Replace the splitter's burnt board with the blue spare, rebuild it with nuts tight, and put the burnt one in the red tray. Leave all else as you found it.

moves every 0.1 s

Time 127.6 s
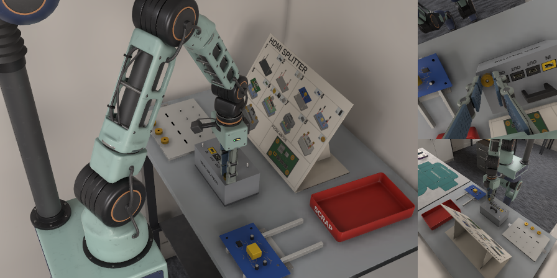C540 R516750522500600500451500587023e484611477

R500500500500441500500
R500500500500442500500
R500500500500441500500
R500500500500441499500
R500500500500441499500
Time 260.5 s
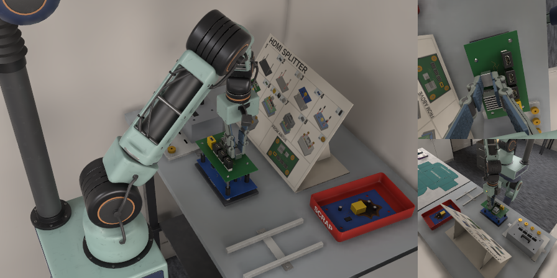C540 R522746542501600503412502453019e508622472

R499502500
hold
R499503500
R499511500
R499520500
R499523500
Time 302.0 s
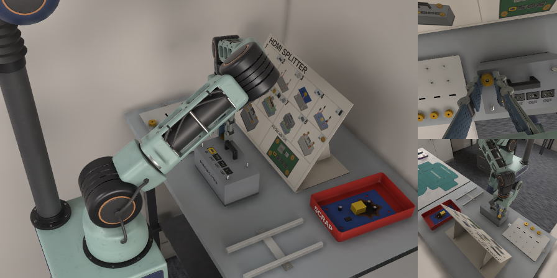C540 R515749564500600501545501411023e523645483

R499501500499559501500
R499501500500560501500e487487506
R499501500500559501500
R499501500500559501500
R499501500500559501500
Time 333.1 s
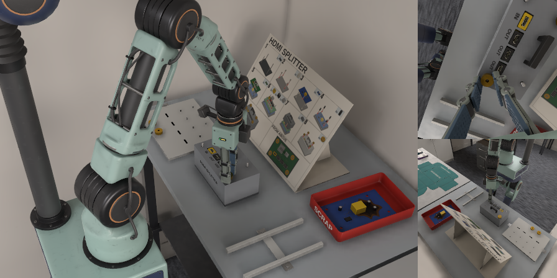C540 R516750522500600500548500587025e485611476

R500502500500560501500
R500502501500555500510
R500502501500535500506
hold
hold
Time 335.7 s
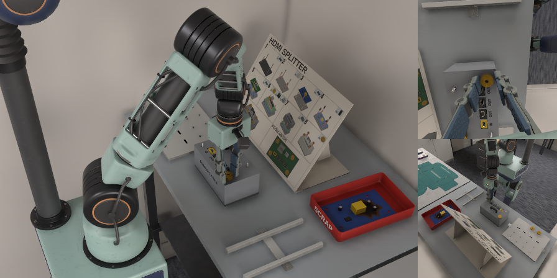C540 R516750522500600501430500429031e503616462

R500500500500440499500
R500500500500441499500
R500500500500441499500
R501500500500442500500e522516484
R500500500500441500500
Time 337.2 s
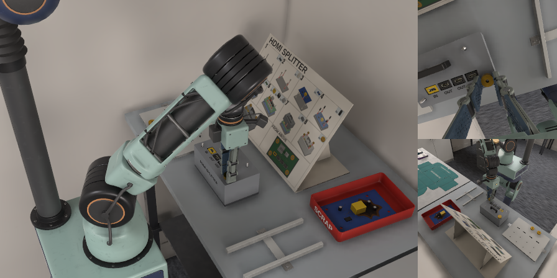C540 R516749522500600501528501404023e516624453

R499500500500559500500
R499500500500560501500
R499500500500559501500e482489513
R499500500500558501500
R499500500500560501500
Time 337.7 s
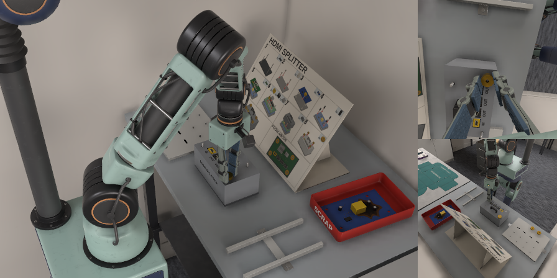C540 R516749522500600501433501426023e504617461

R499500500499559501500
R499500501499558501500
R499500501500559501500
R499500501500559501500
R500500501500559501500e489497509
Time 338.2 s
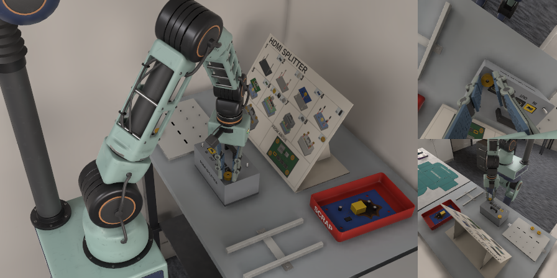C540 R516749522500600500408500539023e495613468

R500500501500558501500
R500500501501559501500
R500500501501560501500
R500500501501559500500
R500500501500558500500
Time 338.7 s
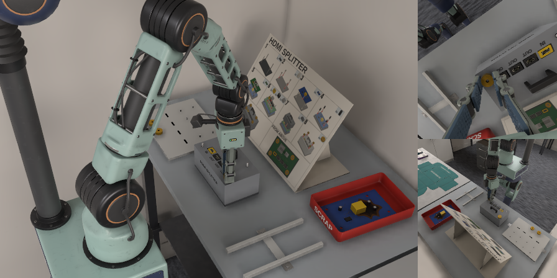C540 R516749522500600500495500600023e488612474

R501500501500559501500
R501500501500558501500
R501500500500559500500
R501500500500559500500
R501500500500555500510e492500506
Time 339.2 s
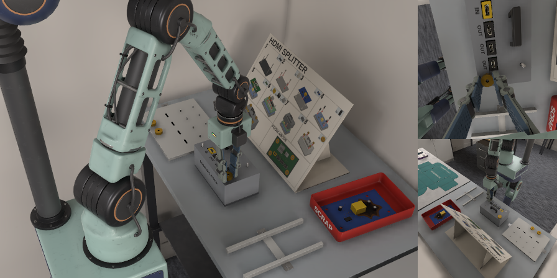C540 R516749522500600501587500549023e482611479

R501500500500534500507
R501500500500513500500
hold
hold
hold
R499501500500474500500
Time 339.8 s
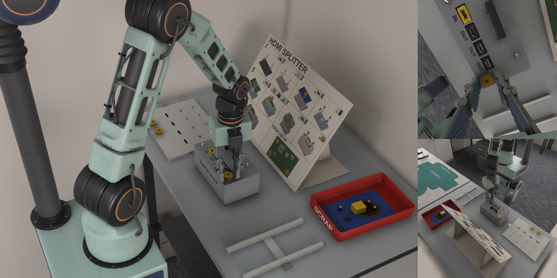C540 R517749522500600501596500530031e481611479

R499501500500449499500
R500500500500441499500
R500499500500442500500
R500500500500442500500
R500500500500441499500
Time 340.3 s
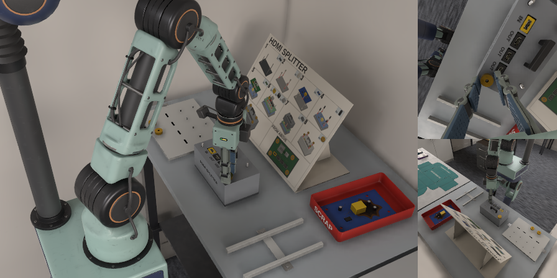C540 R516750522500600501522499598031e486611475

R499500500500441499500
R499500500500441500500e515503489
R500500500500441500500
R501500500500441499500
R499500500500441499500
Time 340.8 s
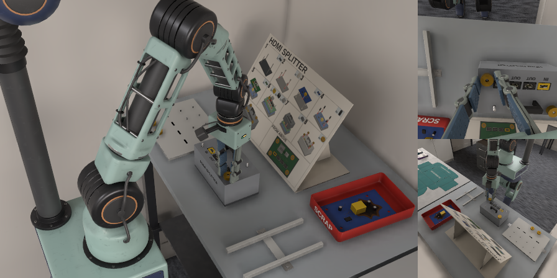C540 R516750522500600501421500562031e493613470

R499500500500441500500
R500500499500441500500
R501500499500442499500e517506488
R500500500500441499500
R500501500500442499500
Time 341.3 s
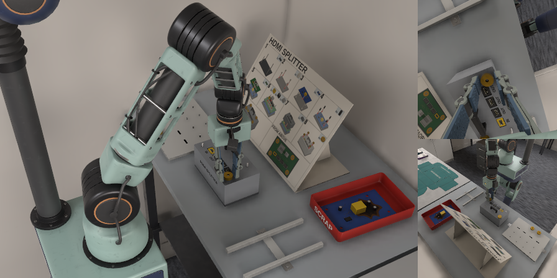C540 R516749522500600501406500467031e501615463

R500501500500440499500
R500500500500440500500
R500500499500442500500
R501500499500442499500e521515485
R500500500500441499500
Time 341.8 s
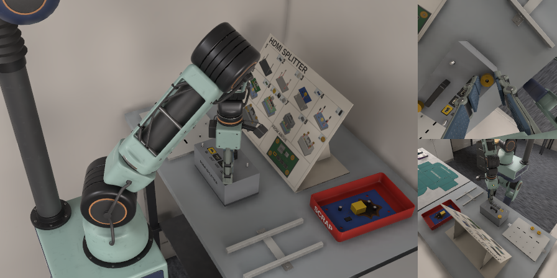C540 R516750522500600500501500400031e512622456

R500500501500442500500
R500500500500441500500
R501500500500445499488
R500500500500466499500
R499500500500489500500
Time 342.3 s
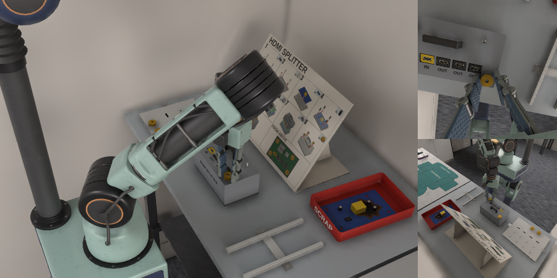C540 R516749522500600501583500444025e521630450

hold
hold
hold
R500500499500505500500
R500500499500525501500
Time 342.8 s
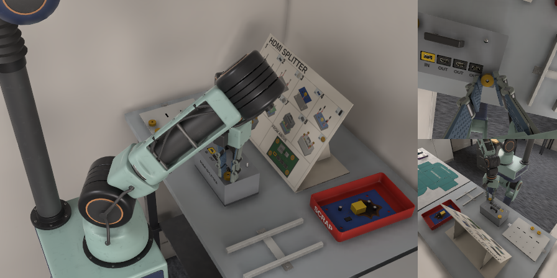C540 R516749522500600501582500443025e521629450

R500501499500547501500
R500501499500558501500e482484512
R499501499500559500500
R499501500500560500500
R499501500499560501500
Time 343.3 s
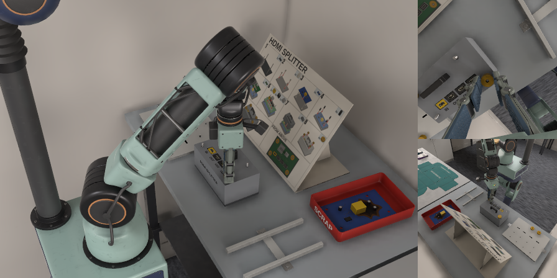C540 R516750522500600501495501400025e511621456

R499501500500560501500
R499501500500559501500
R499501500500559501500e484492513
R499501500499559501500
R499501501499559501500
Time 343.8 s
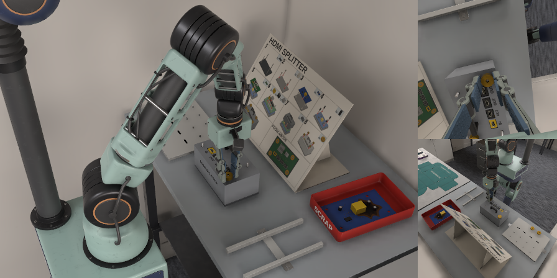C540 R516750522500600501407500462025e501615464

R499501501500559501500
R499501501500559501500
R499501501500559501500
R500501501500559501500
R500501501500559501500e490498508
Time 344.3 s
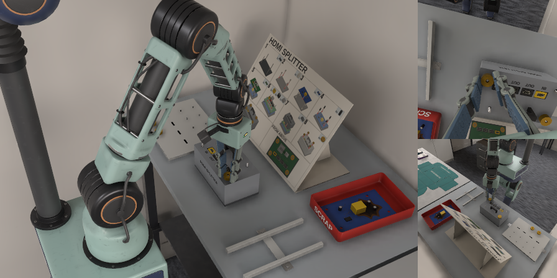C540 R516750522500600500426500567025e492612471

R500501501500559501500
R500501501500559500500
R500501501500558500500
R500501501500559500500
R501501500500559500500
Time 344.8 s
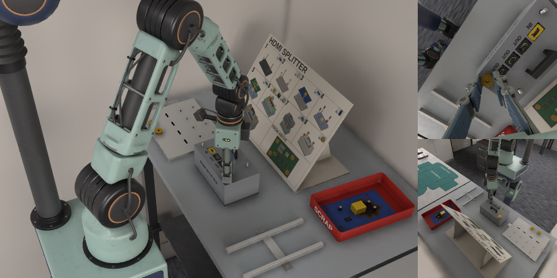C540 R516750522500600500529500596025e486611476

R501501500500559500500
R501501500500559500500
R501501500500555500510
R501501500500534500506
hold
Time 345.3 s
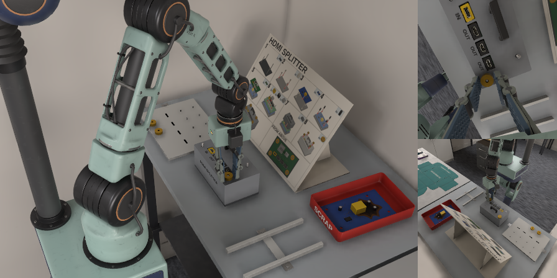C540 R516750522500600500594500534029e480611480

R500500500
hold
hold
hold
hold
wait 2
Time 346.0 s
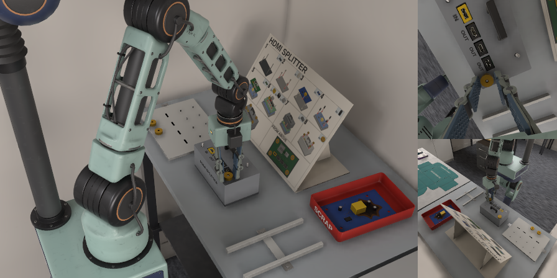C540 R516750522500600500595500530031e480611480

R500500500500476500500e508500494
R500500500500451500500
R501500500500441500500
R500500500500441500500
R499500500500441500500
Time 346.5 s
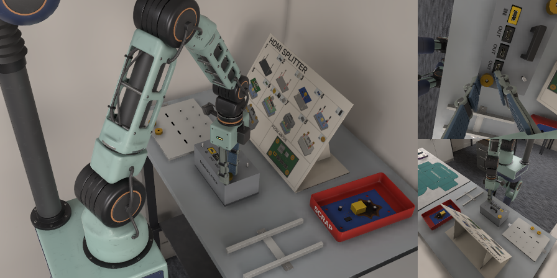C540 R516750522500600500553500585031e485611476

R499500500500440500500
R500500500500441499500
R500500500500442499500
R499500500500440500500
R500500500500441500500e516503488
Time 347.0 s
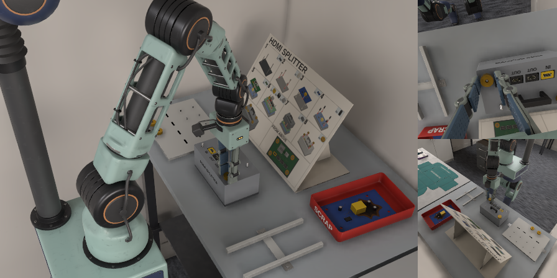C540 R516750522500600500437500578031e491612471

R500500500500441500500
R500500499500441500500
R500500500500441499500
R500500500500441499500
R500500500500441500500
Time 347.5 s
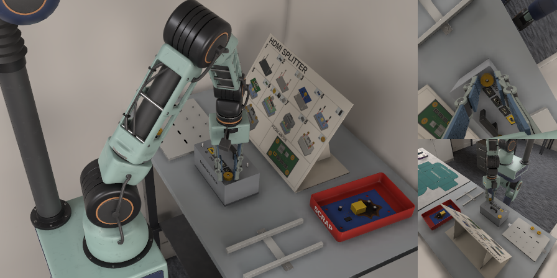C540 R516750522500600500403501477031e499615465

R500500499500442500500e519509485
R500500499500441500500
R500500500500441499500
R500501500500441499500
R500501500500441500500
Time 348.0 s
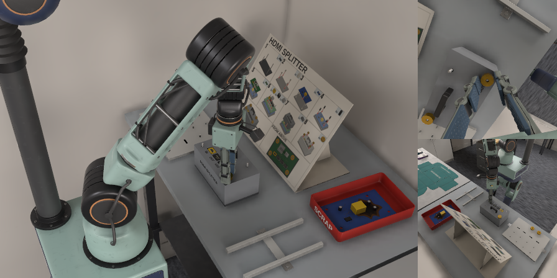C540 R516750522500600500478500402031e509620458

R500500500500441500500
R501500500500441499500e521517484
R500500500500442499500
R500500500500445500488
R500500500500466500500
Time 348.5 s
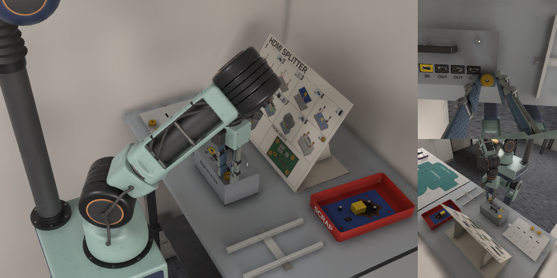C540 R516750522500600500577500437029e521629450

hold
R500500500500499500500
R500500500500504500500
R500500500500525500500
R500501500500548501500
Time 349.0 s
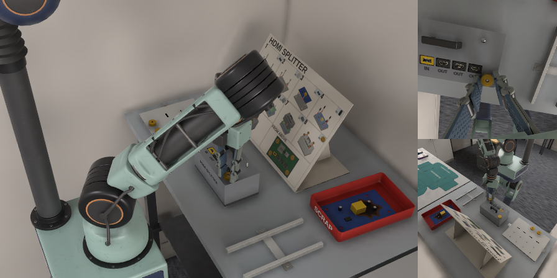C540 R516750522500600501579500439025e520629450

R500501500500558501500
R500501500500558500500
R500501500500559500500e481485514
R500501500500560501500
R500501500500559501500
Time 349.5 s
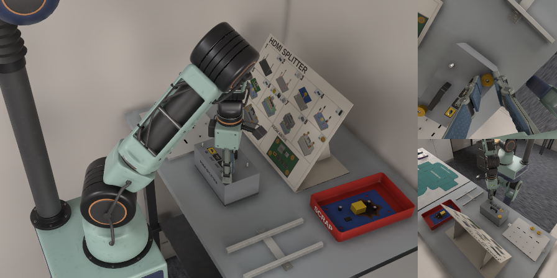C540 R516750522500600501472501404025e509620458

R499501500499558501500
R499501500499559501500
R499501500499559501500
R499501500499559500500
R499501500499559501500
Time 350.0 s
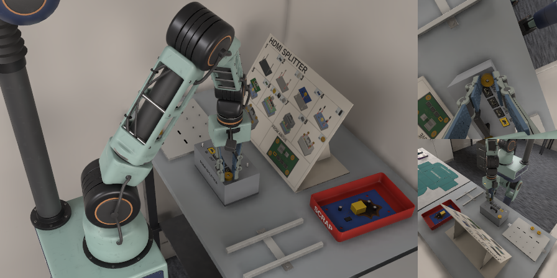C540 R516750522500600501401500484025e499614466

R499501500500558501500e488496510
R499501500500559501500
R500501501500560501500
R500501501500559501500
R500501501500558501500
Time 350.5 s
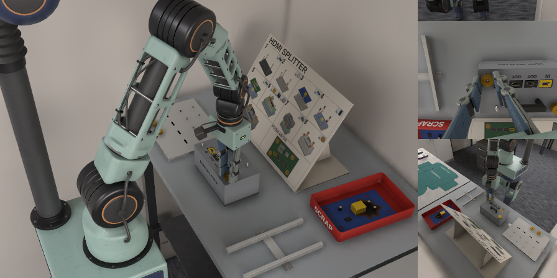C540 R516750522500600501442500582025e491612471

R500501501500559501500
R500501501500559500500
R500501501500559500500
R500501500500558500500e491499507
R500501500500559500500
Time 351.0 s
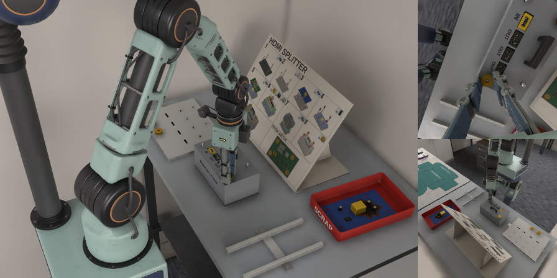C540 R516750522500600500548500588025e485611477

R501501500500560501500
R501501500500555501510
R501501500500534500506
R500500500500512499500
hold
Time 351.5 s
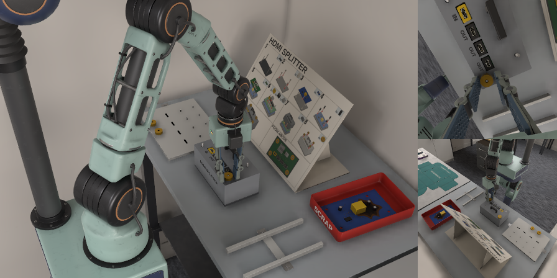C540 R516750522500600501596500530031e481611480

hold
hold
R500500500500475500500
R500500500500450500500
R500500500500441500500
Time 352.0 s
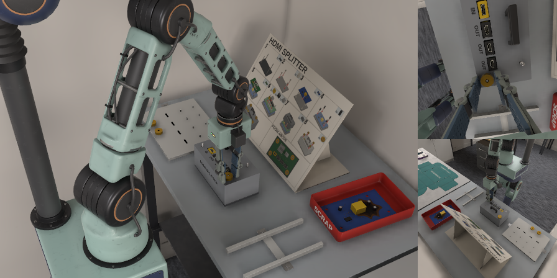C540 R516750522500600501578499563031e483611478

R500500501500441500500
R500500501500441499500
R500500500500442499500
R499500500500441500500e514502489
R500500500500441500500
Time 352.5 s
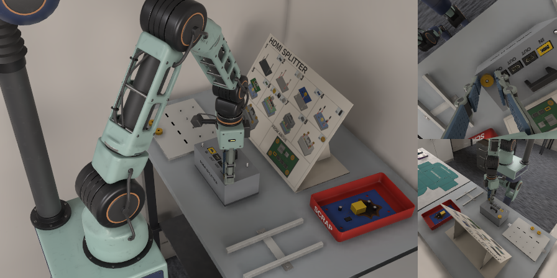C540 R516750522500600500477500597031e489612473

R500500500500441499500
R499500500500442499500
R499500499500442500500
R500500499500441500500e517505487
R500500500500441499500
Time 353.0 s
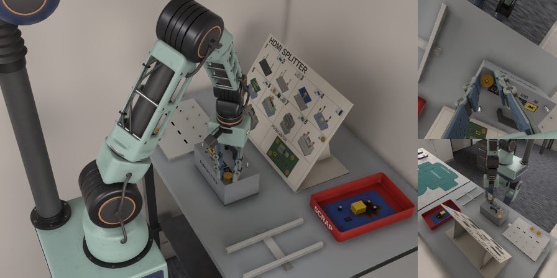C540 R516750522500600501406500533031e496614467

R500501500500441499500
R500501500500441500500
R500500499500441500500
R501500499500441499500
R500500500500441499500e520512485
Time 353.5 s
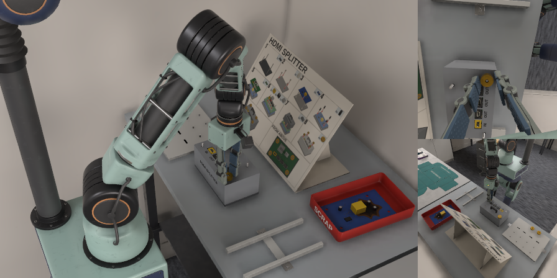C540 R516750522500600501438501421031e505617461

R500500500500441500500
R501500500500441500500
R500500500500441499500
R500500500500442499500
R500501500500441500500
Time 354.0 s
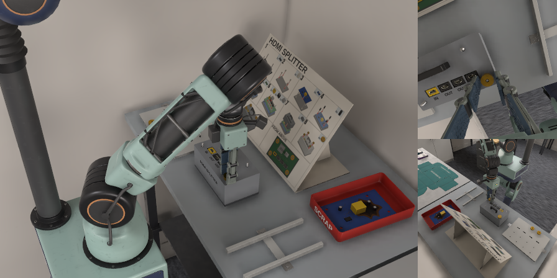C540 R516750522500600501534500406031e516625453

R501501500500445500483
R500500500500466500500
hold
hold
hold
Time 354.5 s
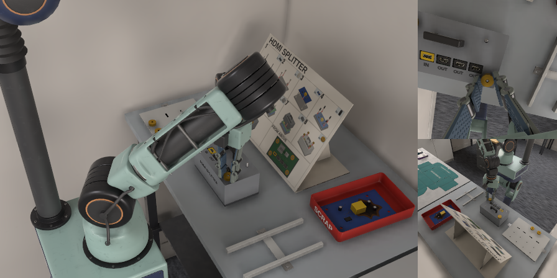C540 R516750522500600500583500445024e522630450

R500500500500500500500
R500500500500504500500
R500500499500525500500
R500500499500547500500e486485509
R500500499500558500500
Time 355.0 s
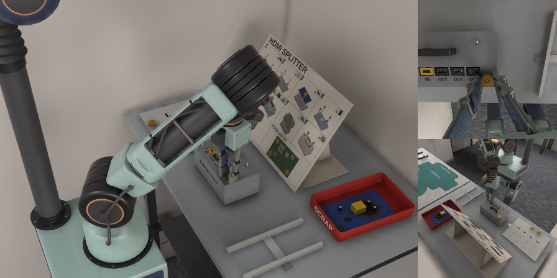C540 R516750522500600501559501419023e518627452

R500500499500560501500
R500500499500559501500
R499500500500559501500
R499500500499560500500
R499500500499559501500
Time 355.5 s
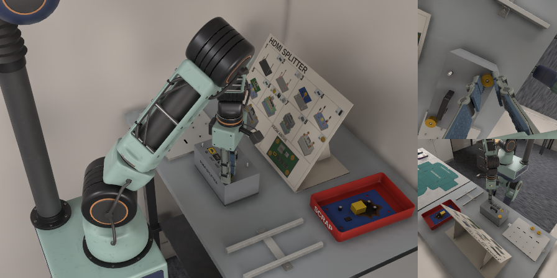C540 R516750522500600501452501413023e507618460

R499500500500559501500e484492512
R499500500500559501500
R499500500500559501500
R499500500499558501500
R499500500500558501500
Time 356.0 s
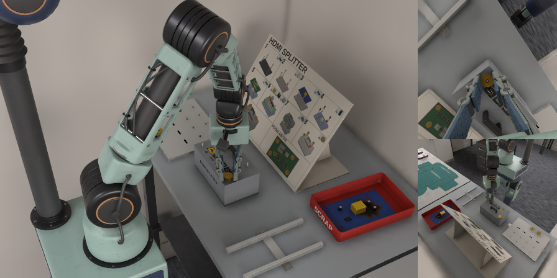C540 R516750522501600501400501506023e498614467

R500500500500559501500
R500500501500560501500
R500500501500559501500
R500500501501558501500
R500500500501558501500
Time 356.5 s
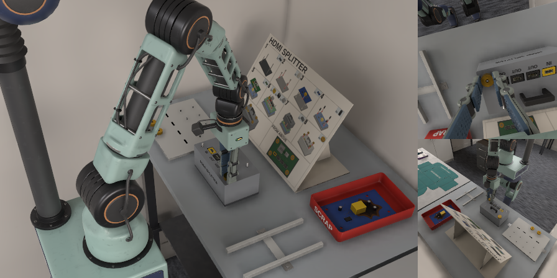C540 R516750522500600500462500593023e490612473

R500500500501559501500e491499506
R500500500501559500500
R500500500500559500500
R500500500500557500500
R501500500500546500500
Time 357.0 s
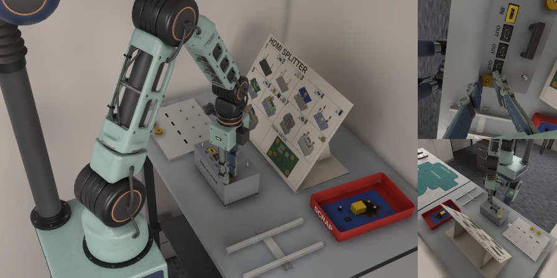C540 R516750522500600500566500575023e484611478

R501500500500533500500
R501500500501529500500
R500500500501529500500
R500500500500528500500
R501500500500527500500
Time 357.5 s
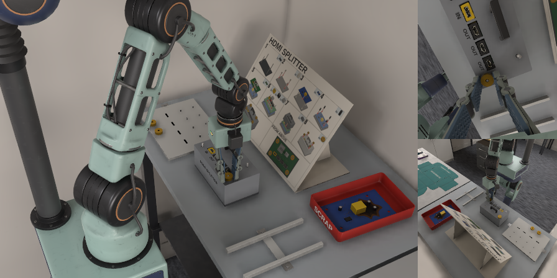C540 R516750522500600501596500529025e481611480

R500500500500527500500
R500500500500525500500
R501500501500515500500
R501500500
hold
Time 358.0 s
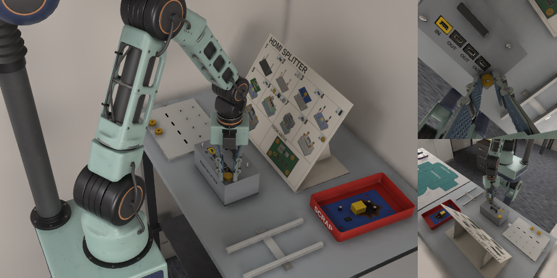C540 R516750522500600501600500496023e479611482

R501500500500501500500
R501500500500501500511
hold
hold
hold
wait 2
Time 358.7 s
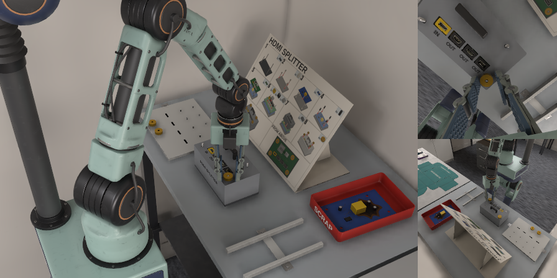C540 R517750522500600501600500495034e479611482

R498483503500498500500
R494468507500494500500
R484472520500482500500
R475487535500471500500
R469496543500466500500e500504512
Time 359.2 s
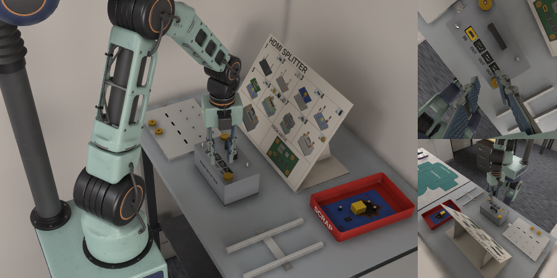C540 R510740531500600501598500521034e474609479

R469499542500465500500e502507515
R469499543500464500500e501509518
R468500542500464500500
R468500542501464500500
R469500543501465500500
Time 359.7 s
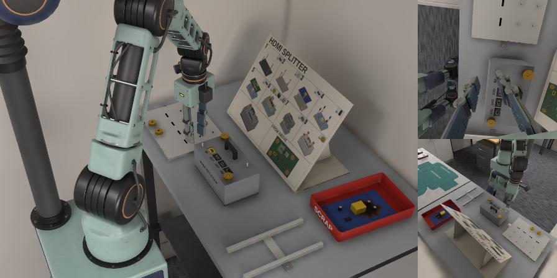C540 R492739554500600500562500579034e474614489

R470500542500465500500
R469500543501465500500
R469500543501465500500
R469502542501465500500
R469508541501465500500
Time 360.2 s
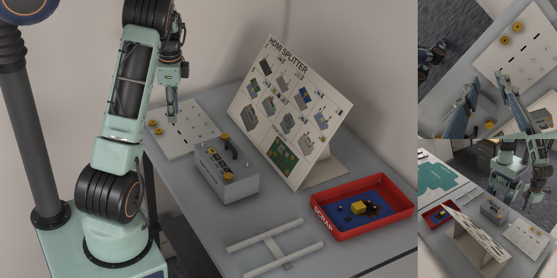C540 R477739575500600500506500600034e474623503

R471516539501467500500
R476528532501473500500
R483538524501480500500
R490539514501489500500
R496534506501495500500
